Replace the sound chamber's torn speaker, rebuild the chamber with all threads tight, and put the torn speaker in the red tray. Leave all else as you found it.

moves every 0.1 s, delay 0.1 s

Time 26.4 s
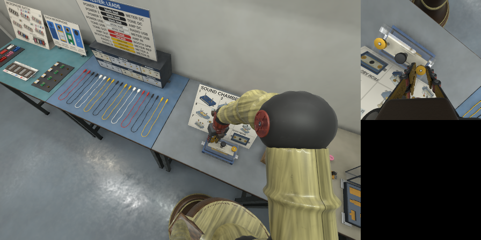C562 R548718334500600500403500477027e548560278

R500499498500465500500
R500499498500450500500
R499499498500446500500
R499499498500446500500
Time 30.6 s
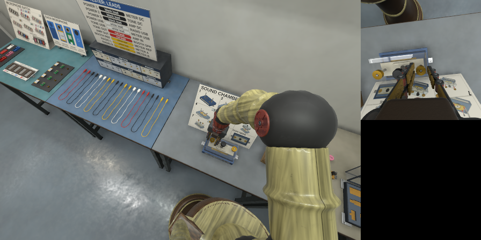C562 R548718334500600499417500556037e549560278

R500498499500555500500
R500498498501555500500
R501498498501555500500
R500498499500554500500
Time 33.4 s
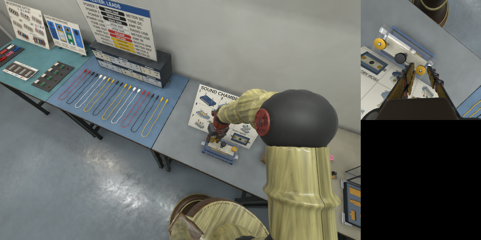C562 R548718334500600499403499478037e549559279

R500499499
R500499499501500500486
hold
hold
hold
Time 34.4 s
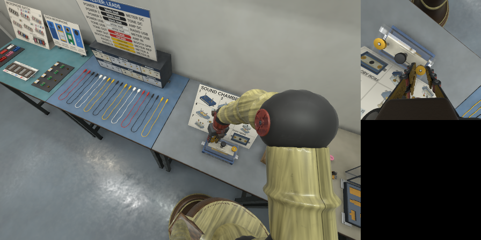C562 R548718334500600500403500477027e549559278

R500498498500465500500
R500498499500451500500
R500498499500446500500
R500498499501445500500
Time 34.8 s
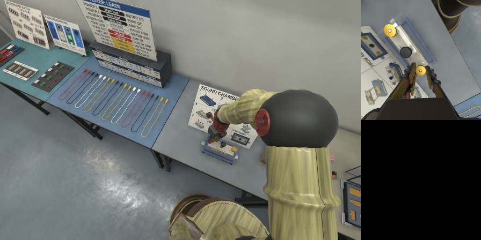C562 R548718334500600499428499430027e549559279

R500498499501445500500
R500498499500446500500
R499498499500446500500
R499498499501445500500
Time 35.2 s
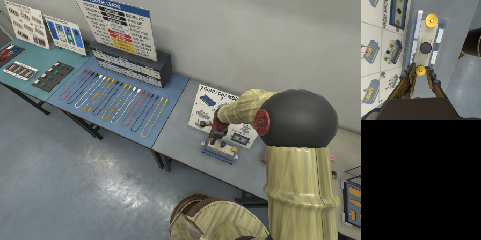C562 R548718334500600500493500400027e549559279

R499498499500445500500
R499498498500445500500
R499498498500445500500
R499498498500445500500
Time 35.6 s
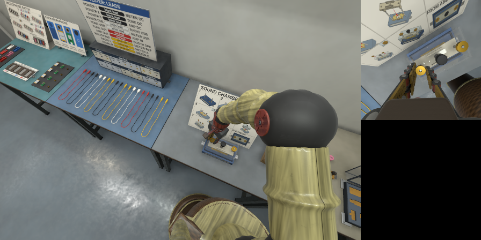C562 R548718334500600500576500435027e548559278

R499498498500445500500
R499498498500446500500
R499498498500446500500
R499498498500445500500
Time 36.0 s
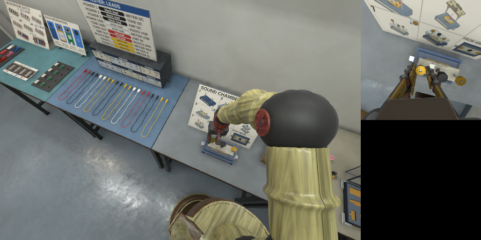C562 R548718334500600500600500501027e548559278

R499498497500445500500
R499498497500445500500
R499498497500445500500
R499498497500446500500
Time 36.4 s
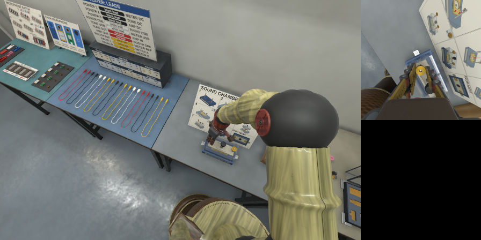C562 R548718334500600500566500575027e548559278

R500498497500446500500
R500498497500445500500
R500498497500445500500
R500498497500445500500
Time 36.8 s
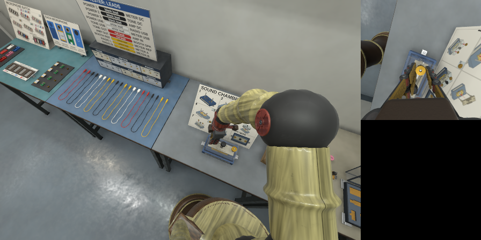C562 R548718334499600500490500600027e549559278

R500498497501445500500
R500498497501445500500
R500498498500446500500
R500498498500458500500
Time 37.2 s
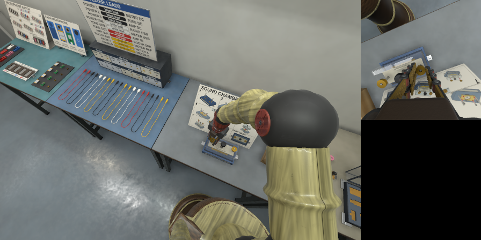C562 R548718334500600500420500560027e549559278

R500498498500479500500
hold
hold
R501498498500501500510
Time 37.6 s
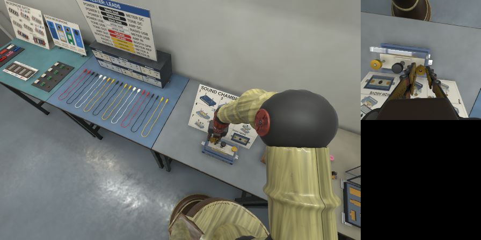C562 R548718334500600500403500525027e549559278

hold
R500498498500500500500
hold
hold
hold
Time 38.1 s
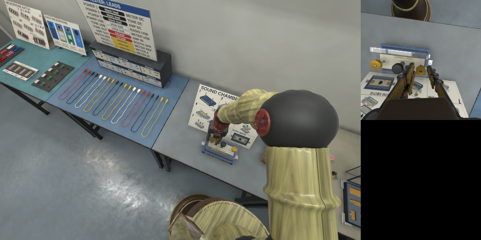C562 R548718334500600499403500525037e549559278

R500498499500504500500
R500498499500523500500
R501498499501543500500
R501499499501553500500
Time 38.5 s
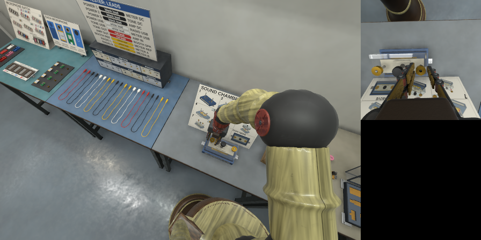C562 R548718334500600499412500547037e549559278

R500499498500555500500
R500498498500555500500
R500498499500554500500
R500498499500554500500
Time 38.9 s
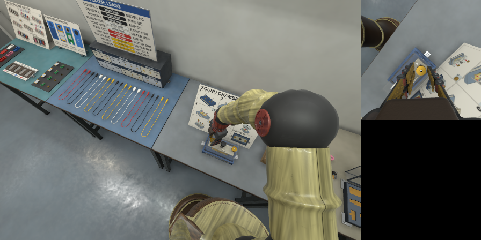C562 R549718334500600500475500597037e549559278

R500499499500555500500
R500498499500555501500
R500498498500554501500
R501498498500554500500
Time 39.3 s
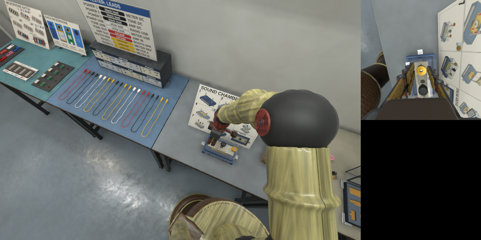C562 R548718334499600500554500584037e549559278

R501498498500554500500
R500498499500555500500
R500498499500555500500
R500499499500554500500
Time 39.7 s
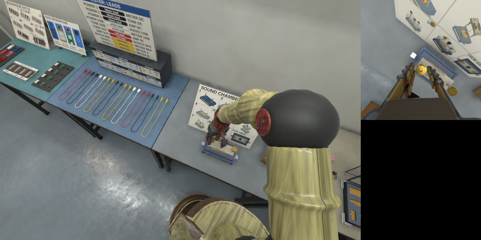C562 R549718334500600500599500517037e549559278

R500499498500554500500
R500498498500555500500
R500498498500555501500
R500498499500554501500
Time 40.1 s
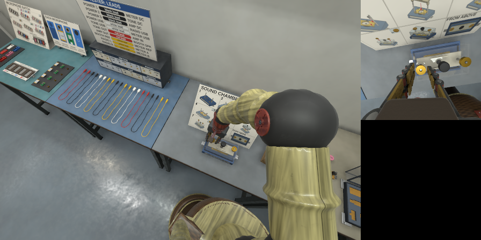C562 R548718334500600500579500439037e549559278

R500498499500554500500
R500498499500555500500
R500499498500555500500
R501499498500554500500
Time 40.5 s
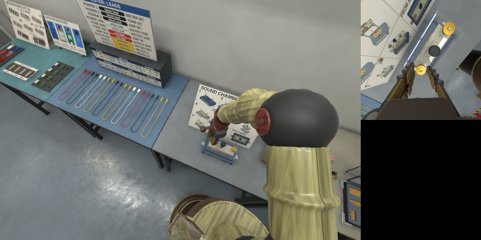C562 R548718334500600500509500400037e549559279

R500498498500554500500
R500498499500555500500
R500498499500555500500
R500498499501554500500
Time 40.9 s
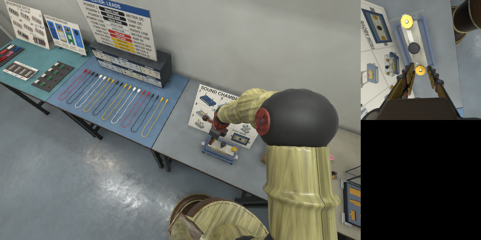C562 R549718334500600499433499426037e549559279

R500498498501550500500
R500499498500532500500
hold
hold
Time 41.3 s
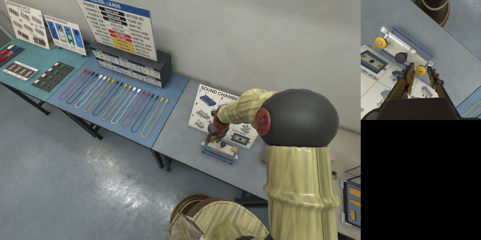C562 R549718334500600500403500476037e549559279

hold
R500498498500500500483
hold
hold
R500498499
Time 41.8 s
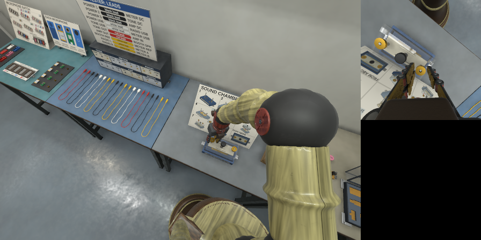C562 R548718334500600499403500476037e549559279

hold
hold
hold
hold
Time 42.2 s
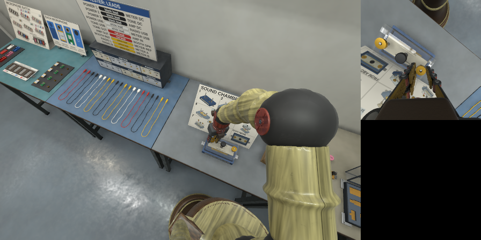C562 R548718334500600499403500476028e548559279

R500498499500496500500
R500498499500477500490
R500498499501456500500
R500498498501447500500
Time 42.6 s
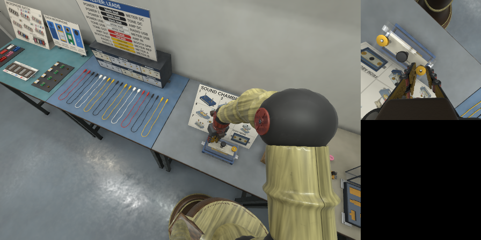C562 R549718334500600499411500454027e549559279

R499498498500446500500
R499498498500445500500
R499498498500445500500
R499498498500445500500
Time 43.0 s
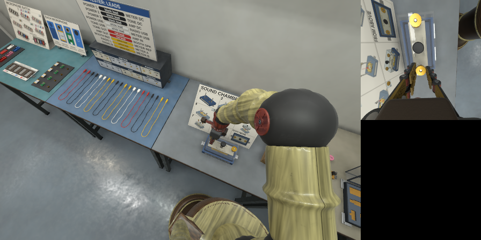C562 R548718334501600500464500407027e548559278

R499498498500445500500
R499498498500446500500
R499498498499446500500
R499498498499445500500
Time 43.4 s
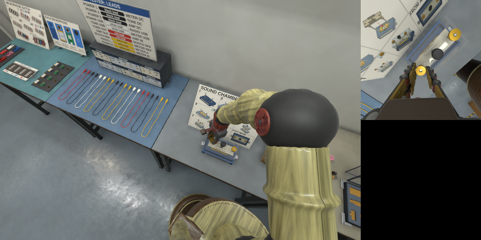C562 R548718334500600501544500410027e548559278

R499498498499445500500
R499498498500445500500
R499498497500445500500
R499498497500446500500
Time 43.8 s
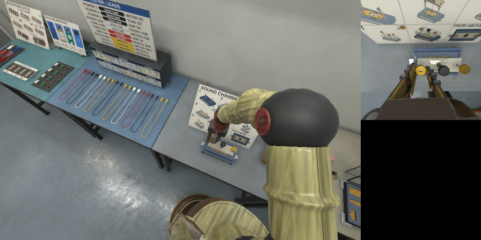C562 R548718334500600501596500472027e548559278

R500498497499446499500
R500498497500445499500
R500497497500445500500
R499497498500445500500
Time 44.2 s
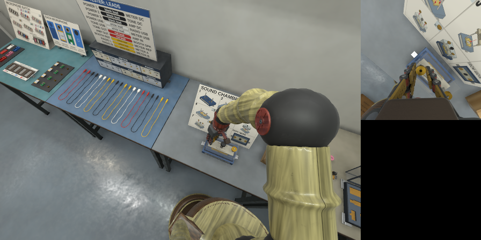C562 R549718334500600500586500551027e549559278

R499497498500445500500
R499497498500446500500
R499497498500446499500
R500496497500445499500
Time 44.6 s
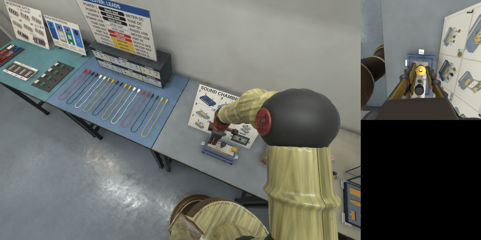C562 R548718334499600500520500598027e548559278

R500496497500445500500
R500496498500445500500
R500498498500445500500
R500498498500446500500
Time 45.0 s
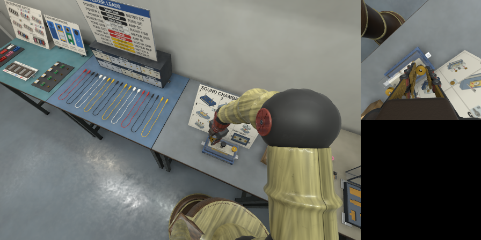C562 R549717334500600500441500581027e549558278

R500498498500450500500
R500498498500468500500
hold
hold
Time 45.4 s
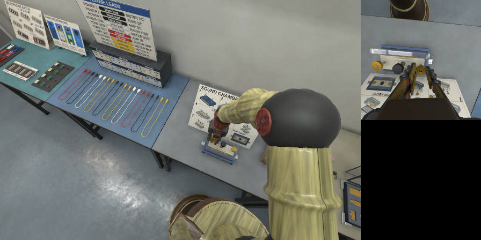C562 R548717334500600500403500526027e549558278

R500498498500500500500
R500497498
R500492498
R500487498500501500500
R499483497500504500500
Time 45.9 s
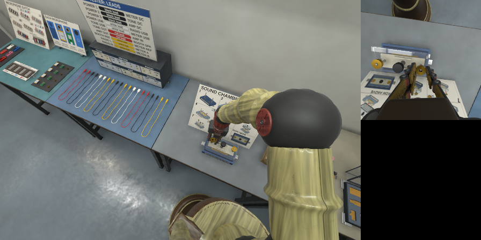C562 R548716334500600500403500525027e549558277

R496481495500508500500
R493484492500510500500
R489490489500511500500
R485497485500515500500
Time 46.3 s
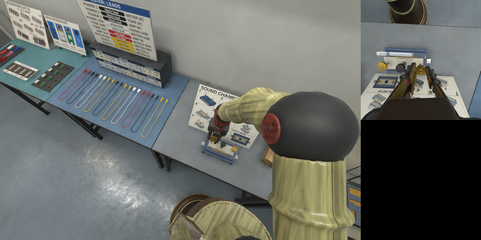C562 R547710332500600500406500534027e548553273

R482502481500518500500
R482506481500520501500
R483507482500521501500
R486511484500520501500
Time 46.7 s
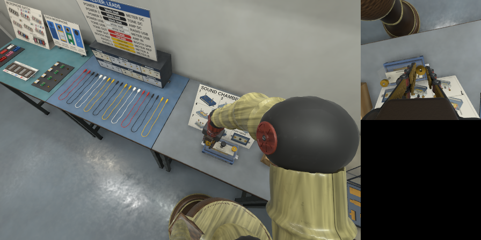C562 R540710326500600500418500557027e544552270

R488513486500520500500
R489516488500520500500
R490519489500520501500
R492523491500522501500
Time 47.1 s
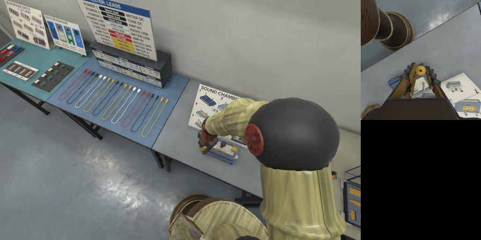C562 R534717320500600500439500580027e541555271

R494525493500523500500
R495528493500523500500
R496529495501522500500
R498528497501518500500
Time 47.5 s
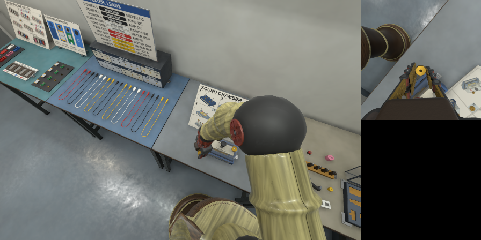C562 R531729317500600499470501595027e538562278

R500525498501513500500
R500518499501507501500
R500511498
R500503499
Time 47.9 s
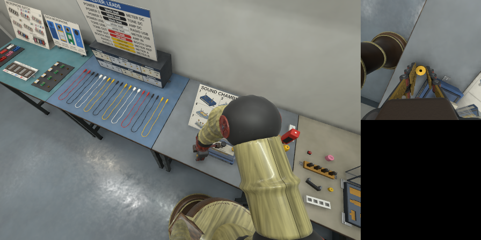C562 R530740316500600500490500599027e536571285

R501499498
hold
Re499505496
R500499499
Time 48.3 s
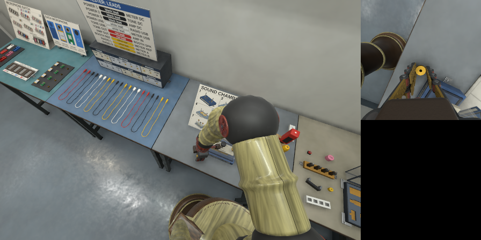C562 R530742316499600500490500599027e536572286

hold
R500498500500500500519
hold
R500498499
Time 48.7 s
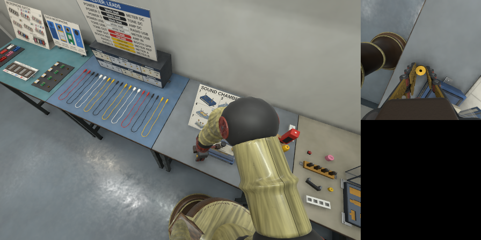C562 R530742316500600500490500599027e536572285

hold
hold
hold
R500498499
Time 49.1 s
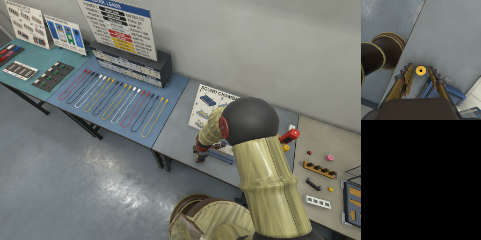C562 R530742316500600500490500599046e536572285

R500493499
R501486499500501500500
R502479497500506500500
R504475493500512500500
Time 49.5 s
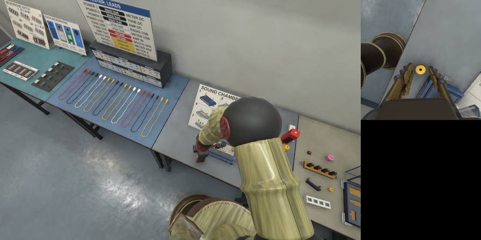C562 R530739316500600500491500600046e537570283

R508475489500517500500
R513478485500520500500
R517482480500524500500
R520484477499528500500
